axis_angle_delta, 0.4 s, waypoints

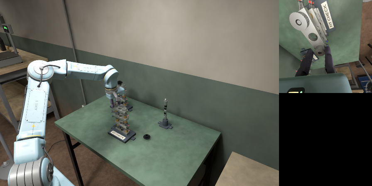R 579 137 201, 1 1 -100, -98 17 -1, 33. Base. Camera -26 -592 767, 67 58 -47, 63 -77 -5

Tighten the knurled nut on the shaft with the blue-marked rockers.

position: 0.3 -1.1 0.0; rotation: -0.02 -0.02 1.00 45.2
base: 0.0 0.0 0.0
